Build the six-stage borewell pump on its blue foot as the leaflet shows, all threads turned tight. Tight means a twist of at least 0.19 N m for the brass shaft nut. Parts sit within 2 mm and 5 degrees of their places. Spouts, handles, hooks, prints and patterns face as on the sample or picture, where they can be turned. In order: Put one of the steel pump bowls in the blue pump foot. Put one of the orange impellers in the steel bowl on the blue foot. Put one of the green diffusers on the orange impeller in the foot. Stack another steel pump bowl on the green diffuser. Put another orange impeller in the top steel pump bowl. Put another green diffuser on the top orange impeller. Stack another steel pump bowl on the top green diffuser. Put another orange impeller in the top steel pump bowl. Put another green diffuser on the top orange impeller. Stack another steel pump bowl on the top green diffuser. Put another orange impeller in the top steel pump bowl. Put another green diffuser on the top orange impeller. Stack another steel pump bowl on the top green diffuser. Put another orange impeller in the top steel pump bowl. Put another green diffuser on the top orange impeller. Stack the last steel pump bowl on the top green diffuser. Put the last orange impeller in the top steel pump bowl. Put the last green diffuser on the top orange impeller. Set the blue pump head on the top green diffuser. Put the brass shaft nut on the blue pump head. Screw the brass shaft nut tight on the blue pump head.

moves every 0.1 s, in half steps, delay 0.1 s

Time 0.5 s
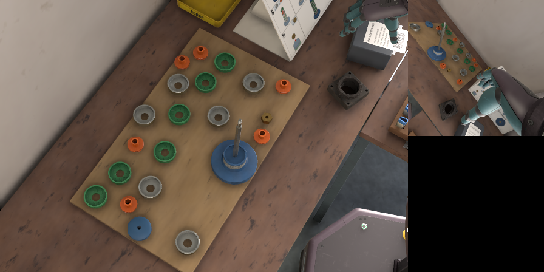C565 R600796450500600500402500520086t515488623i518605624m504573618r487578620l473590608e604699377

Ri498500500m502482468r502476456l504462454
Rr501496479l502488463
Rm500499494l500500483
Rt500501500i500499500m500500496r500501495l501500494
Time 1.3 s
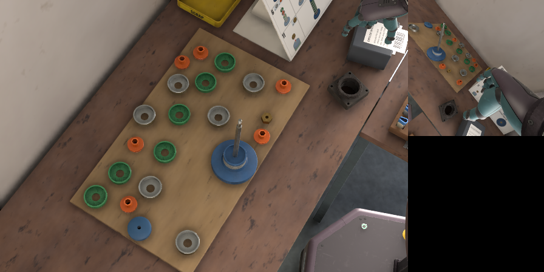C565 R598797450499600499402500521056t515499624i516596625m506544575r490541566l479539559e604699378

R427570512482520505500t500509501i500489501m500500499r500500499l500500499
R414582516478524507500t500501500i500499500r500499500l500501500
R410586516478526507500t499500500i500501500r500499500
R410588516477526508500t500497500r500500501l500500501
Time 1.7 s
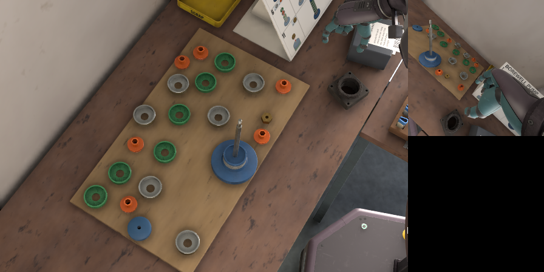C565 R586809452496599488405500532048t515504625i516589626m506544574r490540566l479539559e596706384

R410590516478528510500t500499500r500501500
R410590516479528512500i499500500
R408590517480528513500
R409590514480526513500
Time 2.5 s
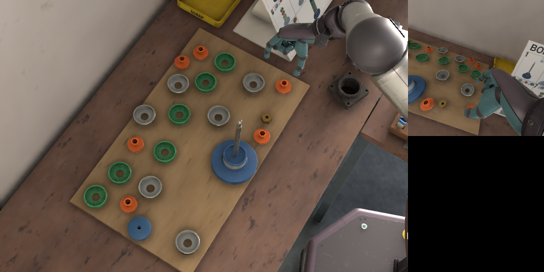C565 R554839457477592467419501559051t515502625i515591625m506544574r490541566l479539560e581729399

R433592511487522513500
R451586509492516510500
R470570505494510506500
R487550502
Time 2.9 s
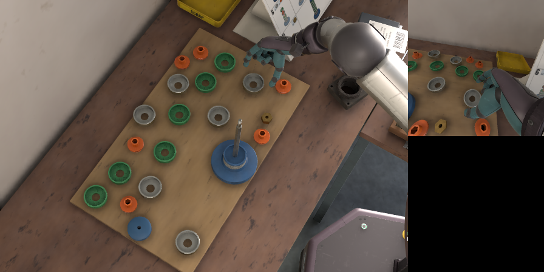C565 R542855459467587464427501568051t515502625i515591625m506544574r490541566l479539560e577742405

R494530499
hold
hold
hold
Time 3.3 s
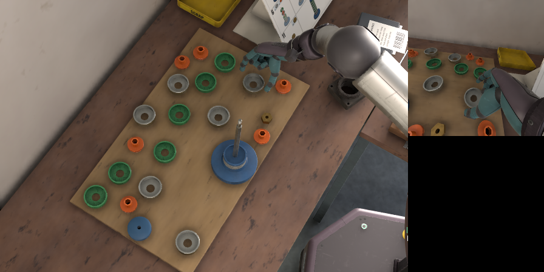C565 R541860459466587464428501569051t515502625i515591625m506544574r490541566l479539560e576748407

R502498499
hold
hold
R503496498
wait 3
R502500499
R500514500t500503500i500496500
R499528503
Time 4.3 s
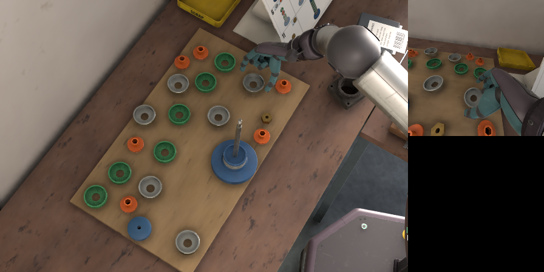C565 R541860459466587464428500569051t515502625i515591625m506544574r490541566l479539560e576747407

R499536503t500503500i500496500
R501534502t500503500i500496500e494536509
R502524499t500503500i500496500
R502514499t500503500i500496500
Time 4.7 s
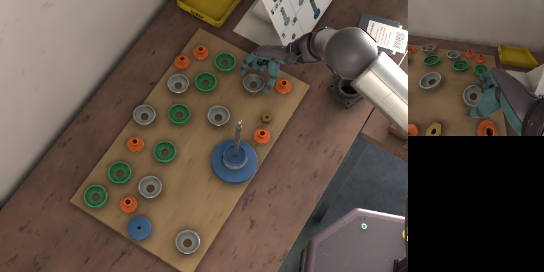C565 R541865460466587464428501569045t515505625i515586625m506544574r490541566l479539560e576752409

Rt500503500i500495500
Rt500503500i500495500
Rt500503500i500495500
Rt500503500i500495500
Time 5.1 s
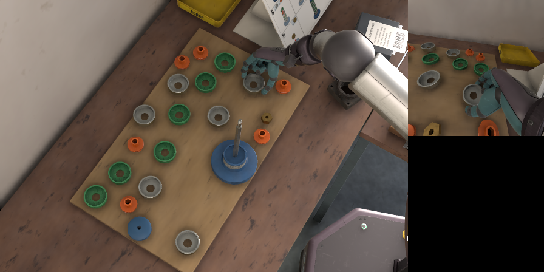C565 R541867460466587464428500569039t515509625i515581625m506544574r490541566l479539560e575754409

Rt500499500i500499500
Rt500503500i501496500r500500499l500500499
Rt500508499i501492499m500500497r500500497l501500497
Rt500512499i501489498
Rm500500497r500500497l501501497
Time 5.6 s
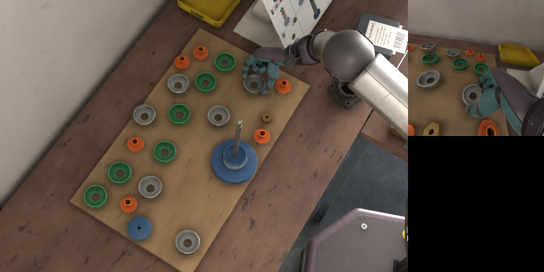C565 R541867460466587464428500569037t515510625i515578626m506544573r490541565l479539559e575754409

Rt501513499i501488498m500500497r500500497l501500497
R501490497m500500497
R501478497i501488499m500500497r500500497l500500498
R500450493m500500497r500500497l500500498
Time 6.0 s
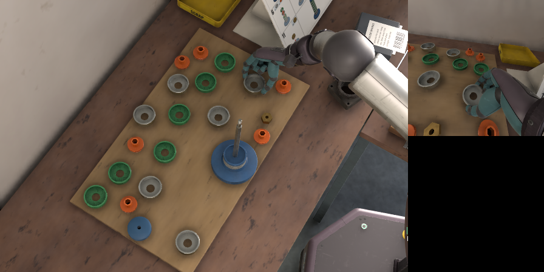C565 R541867460466587464428500569035t515511624i515578625m506544568r490540561l479539555e575754409

R497420485
R495396470m500500497r500501497l500501498
R491384453
R484382436m501500497
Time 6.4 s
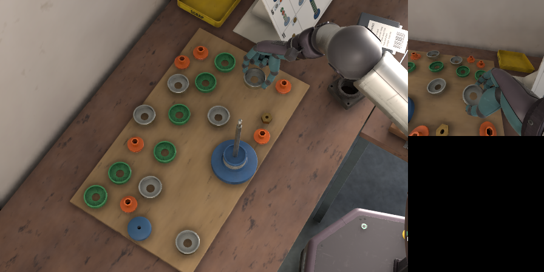C565 R540854457466587464428500569035t515511624i515578625m506544565r490541558l479540552e576744405

R481386424
R478390416500500500500m500501499r499501499l500501499
R479392413e524404405
R478394412
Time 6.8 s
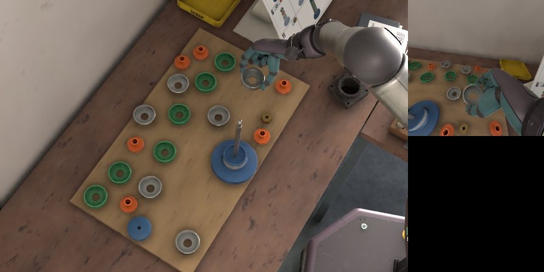C565 R536835445466587464428500570036t515511624i515578625m507545563r490542557l478541551e578726392

R477396410498502501500r500502499
R478398409
R479400406
R478404402
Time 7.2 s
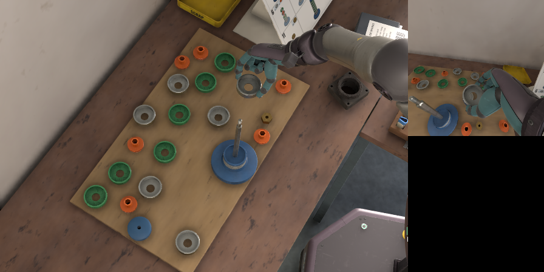C565 R532817430465587464429500570036t515511624i515578625m506545563r490543556l478541551e585711376

R481410398
R482426399
R483450406500500500500
R486474421
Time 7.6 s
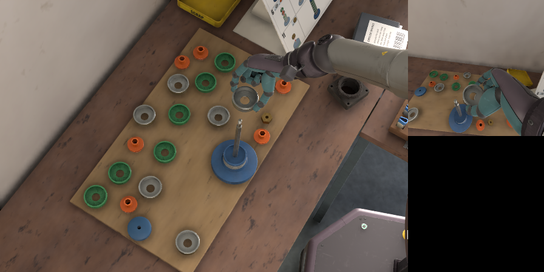C565 R529803413465587464429500570036t515511624i515578625m506545563r490543556l478541551e598698362

R490492442
R494502466
R499502484
hold
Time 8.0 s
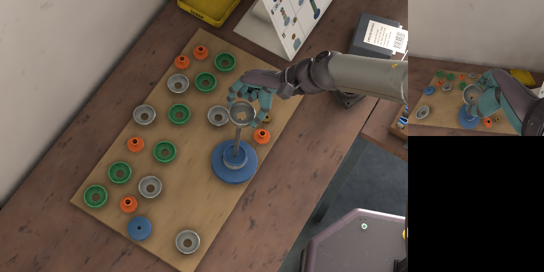C565 R527802403465587465429500571036t515511624i515578625m506545563r490543556l478541551e604695357

hold
hold
R502518499
R502538499
R500568500e433536504
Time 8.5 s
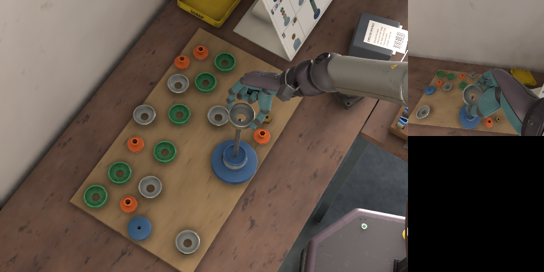C565 R527803403465587464429500570036t515511624i515578625m506545563r490543556l478541551e604695357

R501588502e414550504
R503604501e401564506
R503608501e398574509
R503610501e401580510
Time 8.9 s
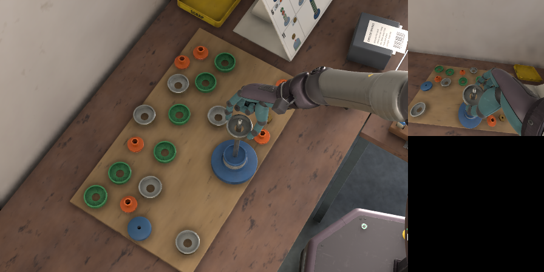C565 R526818403465587464429500570036t515511624i515578625m506545563r490543556l478541551e591702358

R503610501e407586511
R503610501e412592512
R503608501e421596514
R501598502e432590513
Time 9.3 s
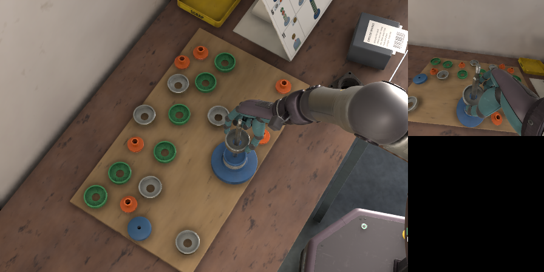C565 R526837403465587464429500570036t515511624i515578625m506545563r490543556l478541551e575716360

R503586501e446580512
R503562501
R503540501
hold
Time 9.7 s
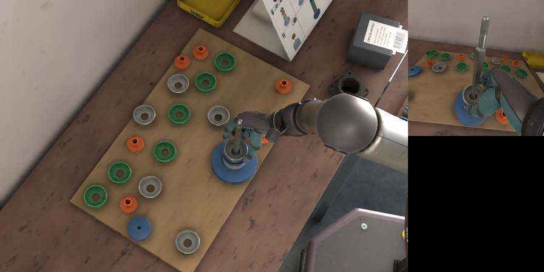C565 R526851403465587464429500570036t515511624i515578625m506545563r490543556l478541551e565730362

hold
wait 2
R503502501
R500504500
R500508500
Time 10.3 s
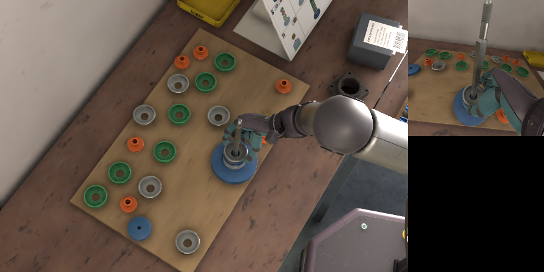C565 R526853403465587464429500570036t515511624i515578625m506545563r490543556l478541551e564733362

R500510500
hold
hold
hold
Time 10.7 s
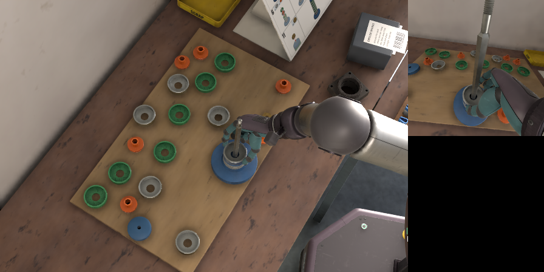C565 R526854403465587464429500570036t515511624i515578625m506545563r490543556l478541551e563734363

R504500502
R504498502
hold
R504500502
hold
R503500501
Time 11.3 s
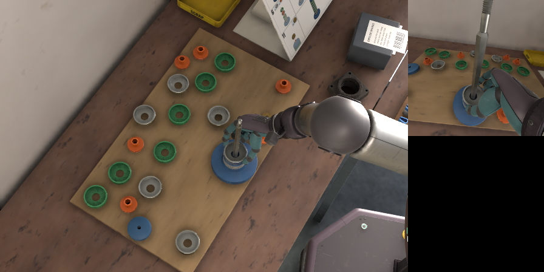C565 R526854403465587464429500570036t515511624i515578625m506545563r490543556l478541551e563734363

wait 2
R503502501t500506500i500494500
Rt500499500i500499500
Rt500498500i500502500
R504500502t500496500i500504500
R512492511t499490500i500513500m500499503r500499502l500499501
R524486522i500512500m500499507r500496504l501497503
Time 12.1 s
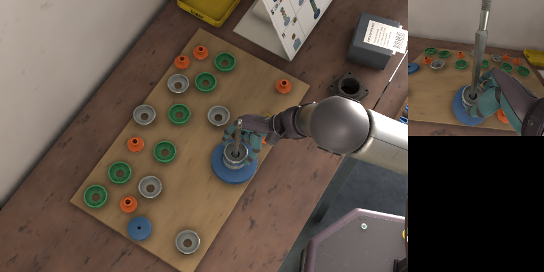C565 R527855403465587464429500570041t516507624i515581626m506545563r490543556l478541551e563734363

R539478537t499496500m500498507r500499505l501498505
R546476544t500501500i500502500m500500506r500499503e513486530
R538482535m500500505r500501504
Rr500501503l500501503
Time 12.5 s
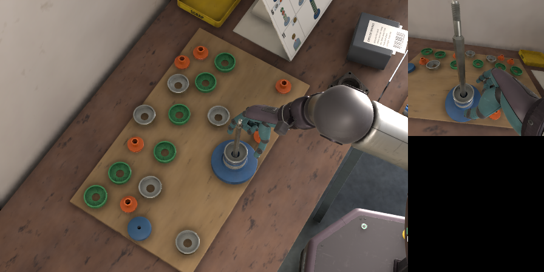C565 R532851409465587465429500570051t515501625i515592626m506543571r490541561l479539556e565732367

Rr500501503l500500504
Rr500500502l500500502
Rl500500501
Rr500499501l500500501
R504498502500502500500t500511500i500490500r500499502
R508500504500508500500
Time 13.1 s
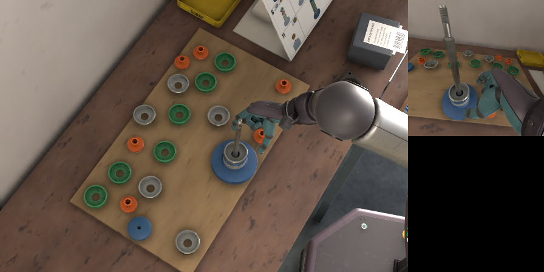C565 R534851411465587464429500570051t515502625i515592626m506544574r490541565l478539559e565732369

R515502512500516500500t500511500i500491500r500499501
R524506518500528500500t500510500i500491500
R531510522500536500500t500509500i500489500
R538514525500542500500t500508500i500494500
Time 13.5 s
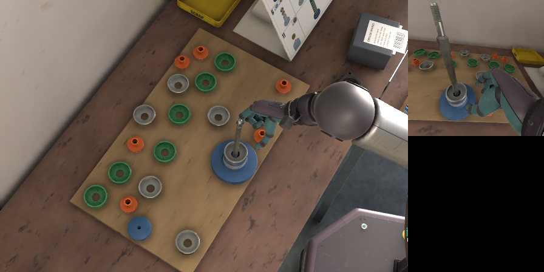C565 R536851412462587467435500576032t515515625i515580626m506544574r490540566l478539560e565732368

R539516527500544500500t500502500i500494500e488516482
R540516529500546500500t500503500
R535520525500542500500t501503499i501493499r500500499l501500499
R530526521500534500500t500502500i500499500r499500500l501500500
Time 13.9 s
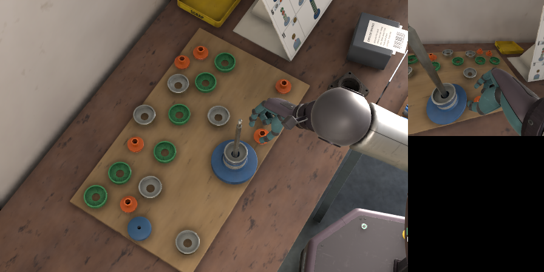C565 R541854417455586477456500590021t515521625i515571626m506543574r490540566l478539560e564734366

R522530515502524499500r499500500
R514530510502514499500i500502500r500500501
R506524506
R504514502
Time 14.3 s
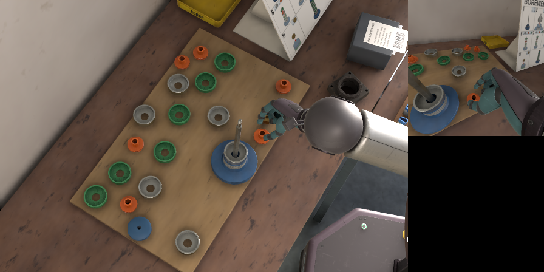C565 R545859420452587485471500596019t515523625i515570626m506543574r490540566l479539560e561739365

hold
hold
R502500499r500500499
hold
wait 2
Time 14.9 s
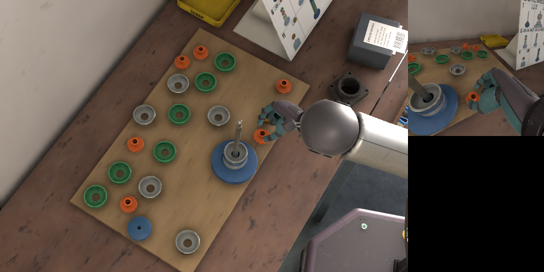C565 R545861421452587486472500596019t515523625i516570626m506544574r490540566l479539560e560741365

R502500499498512501500
R502502499500526500500
R501502497500534500500
R502502496500536500500e493506438
R502502496500538500500
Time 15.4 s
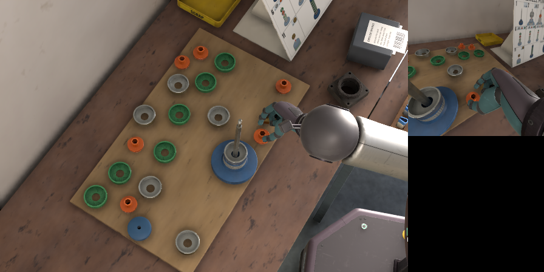C565 R545861421451587491482500598019t515523625i516570626m506544574r490540566l479539560e560741361

R501502497500536500500
R501502497500526500500
hold
hold
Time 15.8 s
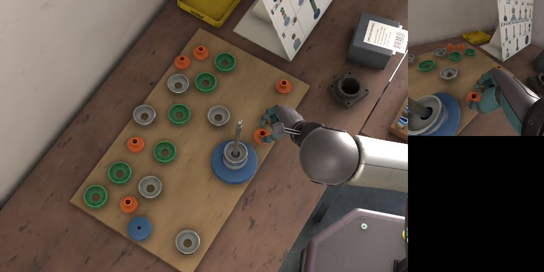C565 R545861420450587501502500600019t515523625i516570626m506544574r490540566l479539560e559742351

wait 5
R501500502
hold
hold
hold
R503508501t500506500i499495500
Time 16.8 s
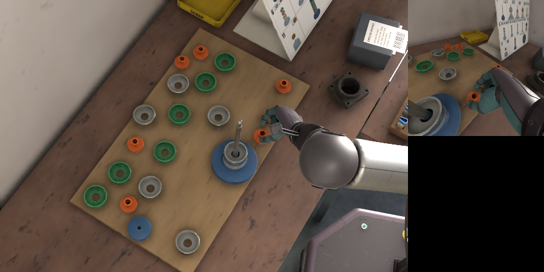C565 R545862420450587502504500600019t515523625i516570626m506544574r490540566l479539560e559742350

R503516501
R503520501t500506500i500494500
R503518501t500505500i501494500
R503512501t500505500i501494500
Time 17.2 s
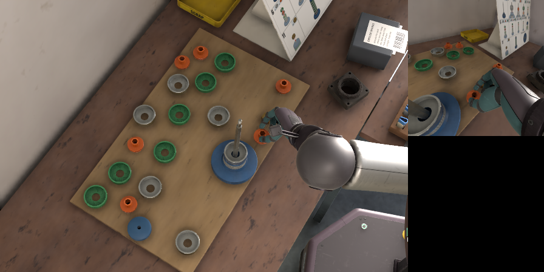C565 R545864420450587502504500600010t515529625i515565626m506543574r490540566l479539560e558744351

Rt500505500i501494500
R501502502t500505500i500494500
Rt500504498i500495498
Rt500508497i501491497m500500498r500501498l500500498
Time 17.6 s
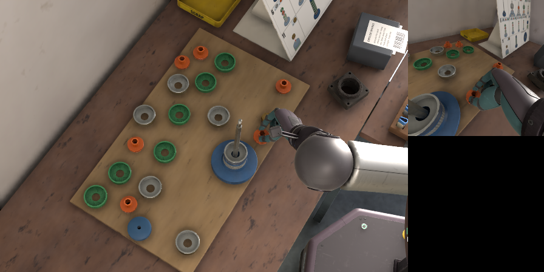C565 R545865420450587502504500600005t515532625i516561627m506543574r490540566l479539560e558746351

Rt501512495i502488495m500500497r500500497
Ri502489496r500500497l501500497
Rt501513496m500500497r500500497
Rm500500497r500500497l501501497
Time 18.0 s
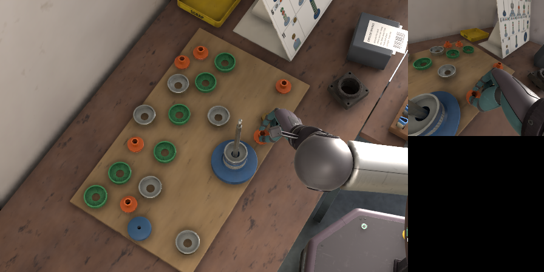C565 R545865420450587502504500600004t515533624i516559625m506544571r490540563l479539557e558746351

Rm500500497r500500497
hold
Rt501512497m500500497r500501497l500500498
R503492501
R503480501
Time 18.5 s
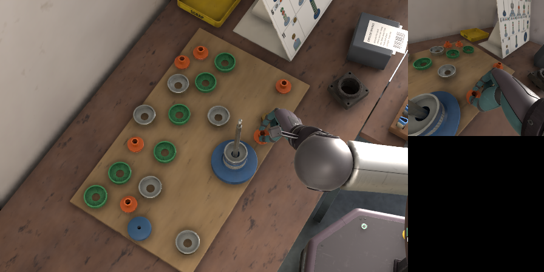C565 R545865420450587502504500600004t515533624i516560625m506544568r490540560l479540554e558746351

R502454499m500500497r499501498l500501498
R499424498501498502500
R497400495500496500500
R491382489500492500500i502488496m500501498r500501499l500501499
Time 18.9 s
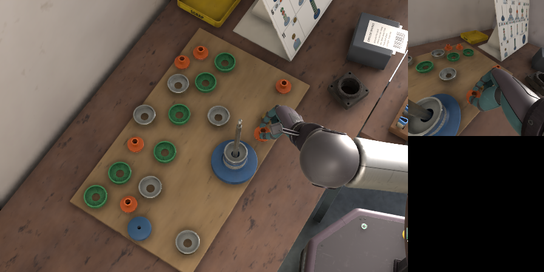C565 R545859420450587502504500600004t515533624i516560625m507544564r490542557l479541552e560740350

R486374485500490500500
R482372480500488500500
R480374480500486500500e601388479
R477374477500484500500e608396479
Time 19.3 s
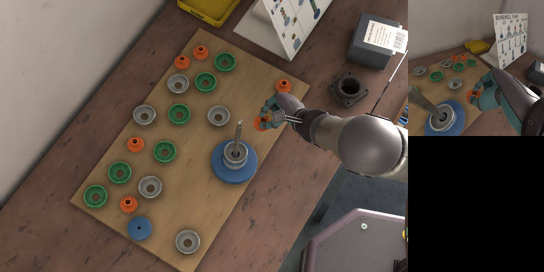C565 R543839418450587500499500600005t515533624i516560625m507545562r490542556l478542551e573719348

R476374475500482500500e617406481
R474374474498482501500
R469380470498484501500
R462386465500484500500
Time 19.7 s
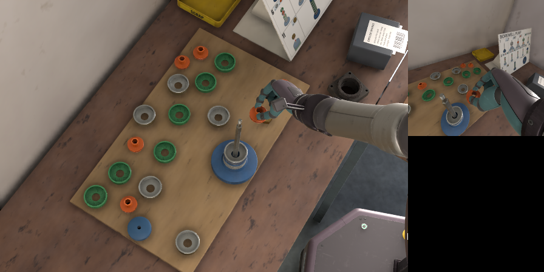C565 R538818413451587495489500599005t515533624i516560625m507545562r490542556l478542551e592702344

R457406456500484500500
R455436453500488500500
R458466458500492500500
R466488467
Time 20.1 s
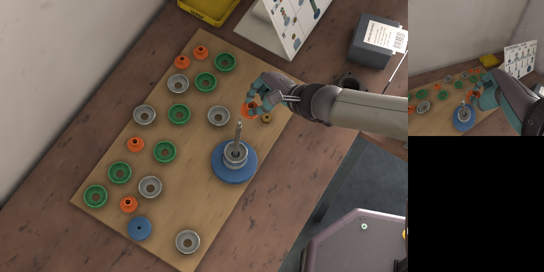C565 R531801407451587490481500598005t515533624i516560625m507545562r490542556l478542551e607695340

R480500480
R492502491
R498502497499498503500
hold
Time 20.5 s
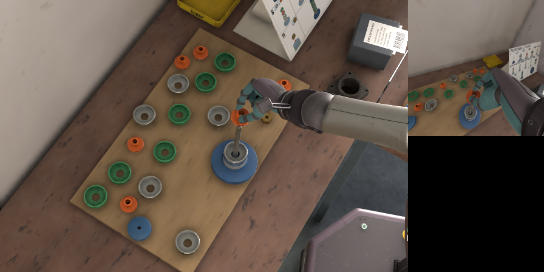C565 R527800402452587490479500598005t515533624i516560625m507545562r490542556l478542551e606696336

hold
R504498502500500500500
hold
hold
hold
